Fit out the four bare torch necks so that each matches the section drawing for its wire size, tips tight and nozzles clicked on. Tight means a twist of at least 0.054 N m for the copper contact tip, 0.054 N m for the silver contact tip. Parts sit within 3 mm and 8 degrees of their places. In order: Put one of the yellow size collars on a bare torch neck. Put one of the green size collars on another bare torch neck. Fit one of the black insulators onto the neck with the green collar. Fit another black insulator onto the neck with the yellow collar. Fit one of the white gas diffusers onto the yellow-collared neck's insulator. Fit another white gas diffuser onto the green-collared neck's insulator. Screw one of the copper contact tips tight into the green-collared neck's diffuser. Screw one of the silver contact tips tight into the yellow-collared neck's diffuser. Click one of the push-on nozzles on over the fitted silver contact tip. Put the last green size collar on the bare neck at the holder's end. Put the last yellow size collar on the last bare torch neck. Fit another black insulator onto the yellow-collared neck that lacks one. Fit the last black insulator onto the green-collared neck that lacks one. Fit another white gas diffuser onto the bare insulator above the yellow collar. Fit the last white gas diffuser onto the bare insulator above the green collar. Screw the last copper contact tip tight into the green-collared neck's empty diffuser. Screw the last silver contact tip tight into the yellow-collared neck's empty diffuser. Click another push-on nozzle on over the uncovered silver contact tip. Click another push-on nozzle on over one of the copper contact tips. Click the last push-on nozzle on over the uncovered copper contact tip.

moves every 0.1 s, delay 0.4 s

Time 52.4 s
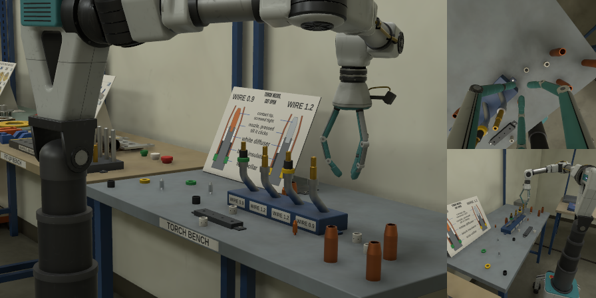C510 R574586653499600500436500423030t500478699i519511700m481511700e540491574

R498519499
R498509500
R498503500
hold
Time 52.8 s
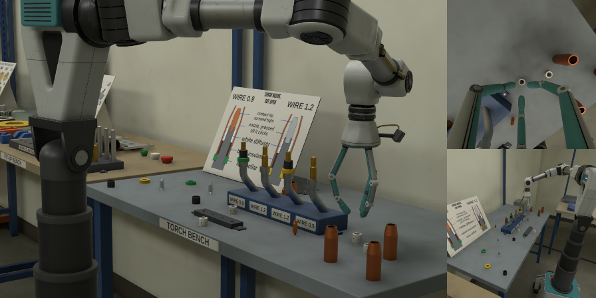C510 R577605649499600500436499423030t500478699i519511700m481511700e541496576

hold
hold
R499504500
R499510500
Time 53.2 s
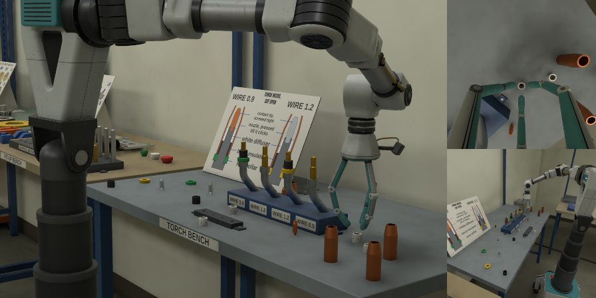C510 R577611648500600500436500423030t500478699i519511700m481511700e542497577

R499515501e501511504
R498516501e501511503
R498513500e501508503
R499509499
hold
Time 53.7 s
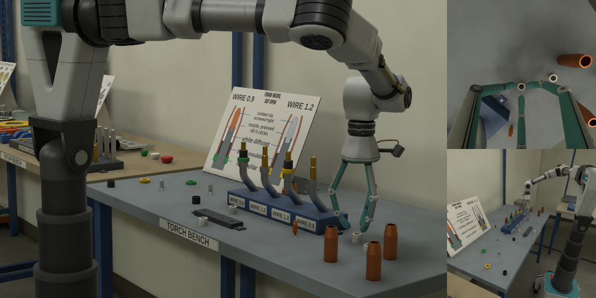C510 R577613648500600500436500423030t500478699i519511700m481511700e542498578

R498501500
hold
Rt500502500i498499500m503499500
Rt500505500i496497500m504497500
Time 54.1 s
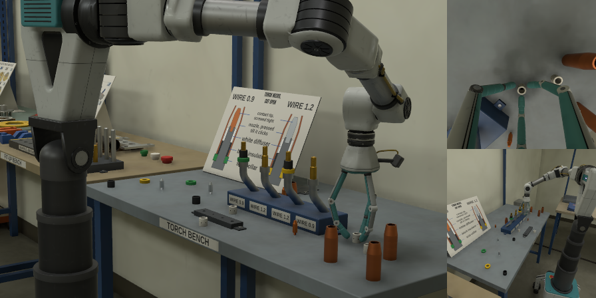C510 R577618648500600500436500423030t500478699i519511700m481511700e542500579

Rm504497500
Rt500505500i496498500m504497500
Rt500505500i495498500m505498500
Rt500505500m505498500
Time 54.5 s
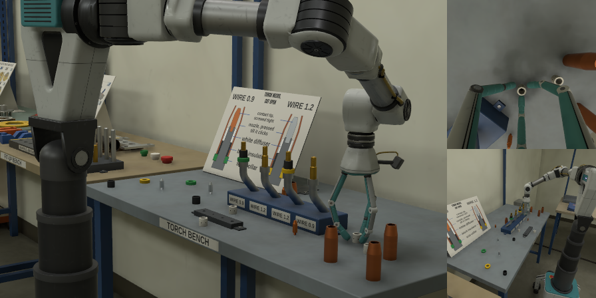C510 R577619648500600500436500423028t500480699i518510699m483510700e543501579

Rt500502499i497498499m503498499
Rt500506497i491494496m509494496
Rt500511496i484491493m516490493
Rt500513495i482490492m518490492
Ri483491493
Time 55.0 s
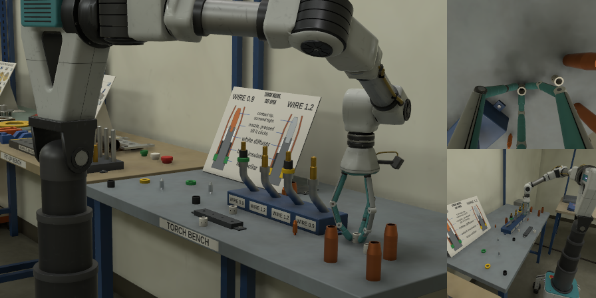C510 R577618648500600500436500423017t500486700i513508700m487508700e543501579

hold
Rt500512496
Ri484490493
hold
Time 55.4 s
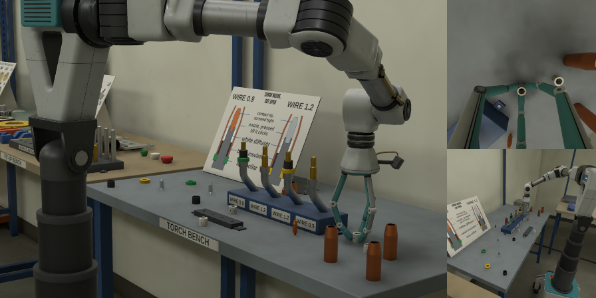C510 R577619648500600500436500423015t500486699i512507699m488506699e543501579

hold
R498490500
R498479500
R497460502
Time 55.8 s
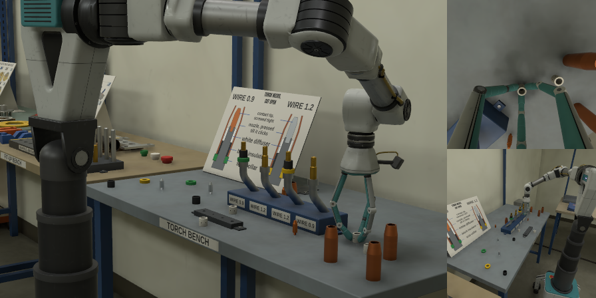C510 R577619648500600500436500423014t500487698i512507699m488507699e543501579

R496446503
R491433509
R486428514
R479428523e499482500
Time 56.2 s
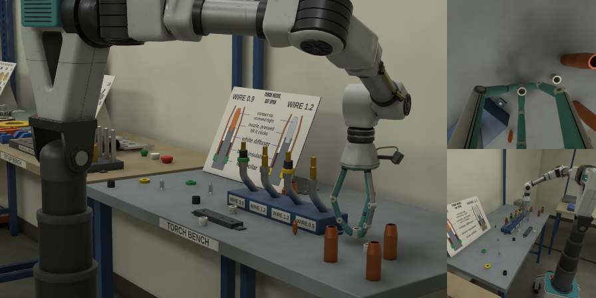C510 R577614648500600500436500423014t500487698i512507699m488507699e542500578

R473433530e503481508
R466442539e507481518
R460452546e510482527
R455462552e512483535
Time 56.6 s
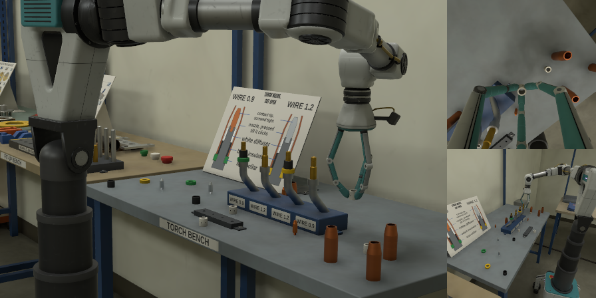C510 R574591652501600501436501423014t500487698i512507699m488507699e540495573

R452470555e512482541
R453480553
R457488549
R465500539
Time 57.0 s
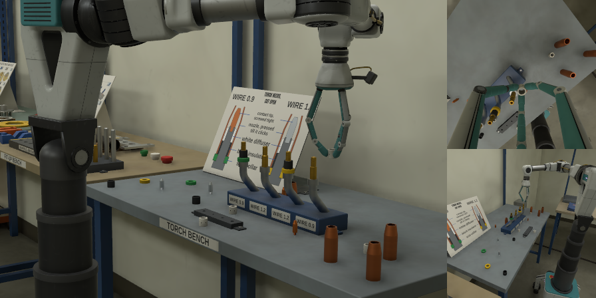C510 R562572666501600500436501423014t500487698i512507699m488507699e542488578

R474510529
R485515516
R493515507
R497510502
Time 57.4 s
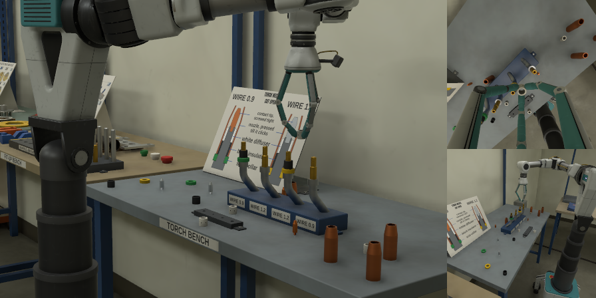C510 R547565685500600499436500423014t500487698i512507699m488507699e546482595

R498504500
hold
Rt500511497i483491493
hold
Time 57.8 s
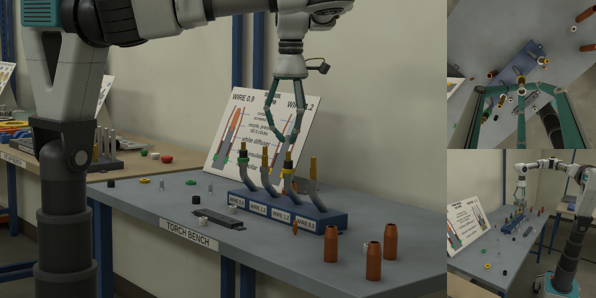C510 R542570690500600500436500423014t500487698i512507699m488507699e547483603

hold
hold
R498500500
R499502500499500501500
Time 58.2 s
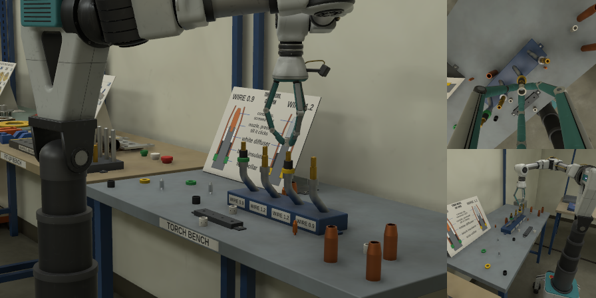C510 R542571690500600500436500423014t500487699i512507699m488507699e548484603

R499505501498500502500
R499506501498500502500
R498506501
R498505500
R498505500
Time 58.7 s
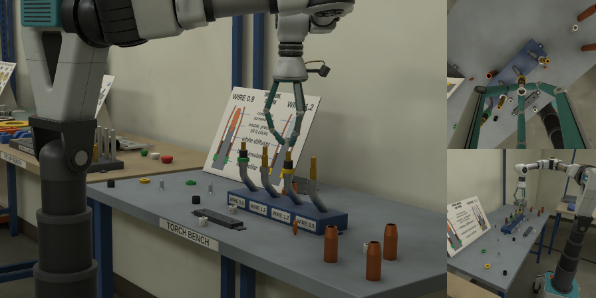C510 R542572690500600500436500423014t500486699i512507699m488506699e548484603

R499506500
R499506500
R498506500
R498506500
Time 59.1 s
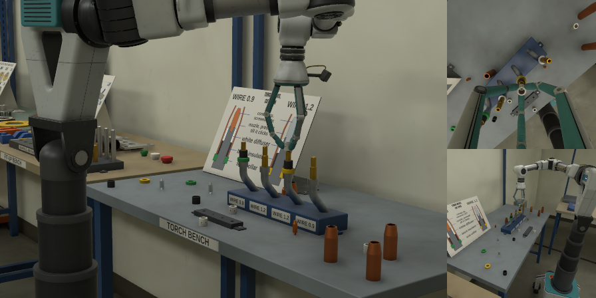C510 R542574691498600498436497423014t500486699i512507699m488506699e548485605

R498506500
R499506500
R499505500
R499504500
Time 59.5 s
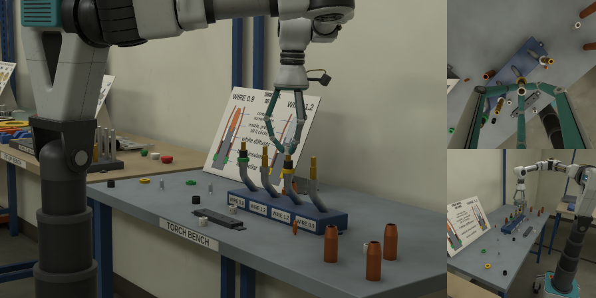C510 R542577691498600498436497423014t500486699i512507699m488506699e548486605

R498502500t500508497i488493495m512493495
Rt500502499i496498499m504498499
Rt500499500i501500500m499500500
Rt500499500i501501500m499501500
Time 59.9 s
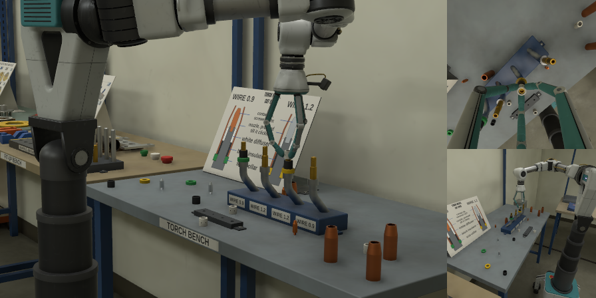C510 R542579691498600498436497423014t500486699i512507699m488506699e548487606

Rt500498500i501501500m499501500
Rt500498500i502501500m498501500
Rt500496500i503502500m497502500
Rt500497500m497502500
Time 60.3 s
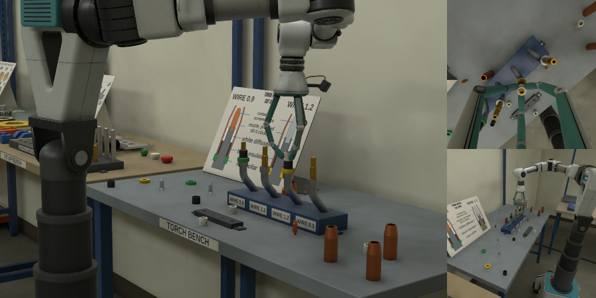C510 R542580691498600498436497423018t500485699i514508699m487507700e548487606

R499499500i502501500m497502500
Rt500499501
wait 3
R498490500t500499500i501501500e499494499
R499481499
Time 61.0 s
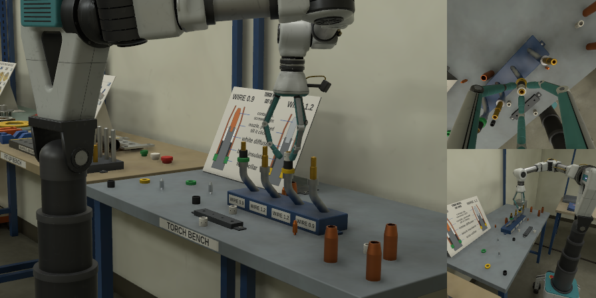C510 R542580691498600498436497423028t500480700i517510699m482510700e548487606

R502473493
R508471483500501500500
R518479467500502500500
R527490453500503500500
R533502442500503499500
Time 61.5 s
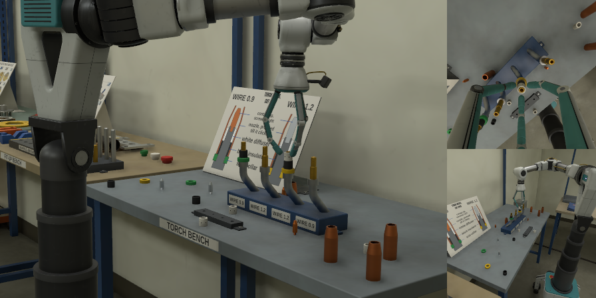C510 R542576690498600498436497423029t500479700i518511700m482510700e548485605

R535509437500504499500e484515442
R536516436500505499500e481515444
R535520437500505499500e479514448
R535525438500505499500
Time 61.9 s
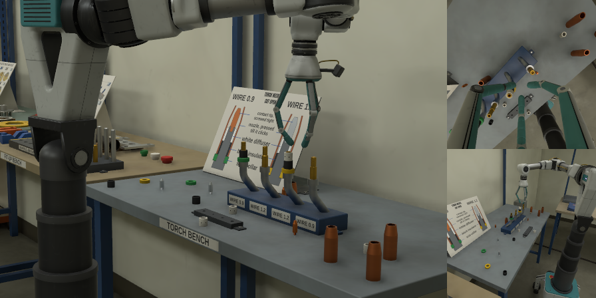C510 R549570678498600498434497425029t500479700i518511700m482510700e546485594

R534529440500505499500
R532536443500505499500
R529541447500505499500
R524547456500504499500
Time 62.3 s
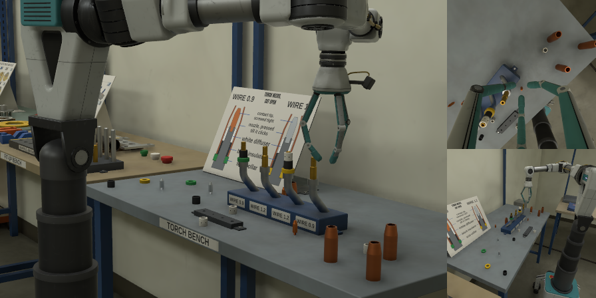C510 R563577655499600499430499429029t500479700i518511700m482510700e540490574

R519549466500503498500
R511547479500502498500
R506541488500502499500
R501530495
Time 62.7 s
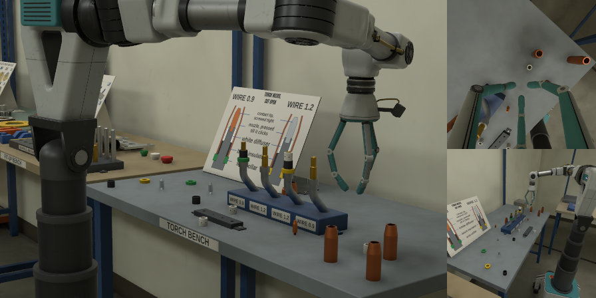C510 R575590635499600500426499433029t500479700i518511700m482510700e533496561

R500520498
R499510500
R498503500
hold
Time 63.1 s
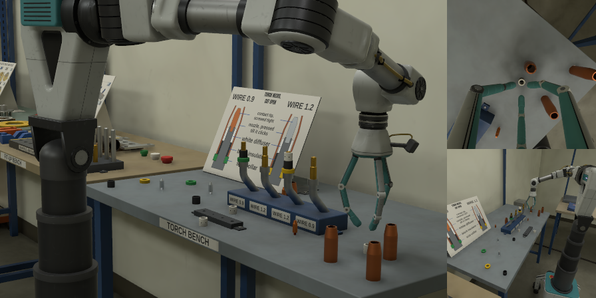C510 R579607628499600500424499435029t500479700i518511700m482510700e532499560

hold
hold
hold
hold
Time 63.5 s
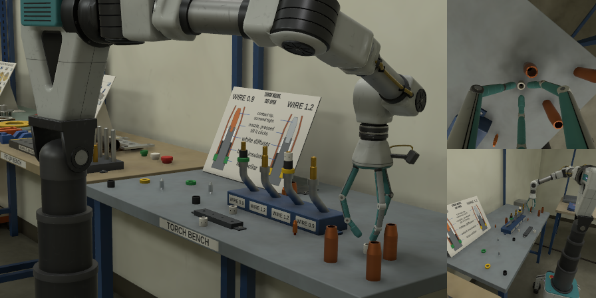C510 R579611627500600500424500435029t500479700i518511700m482510700e533499561

R499498501
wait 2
R498498500
R498498500
hold
R498499500
R498504500
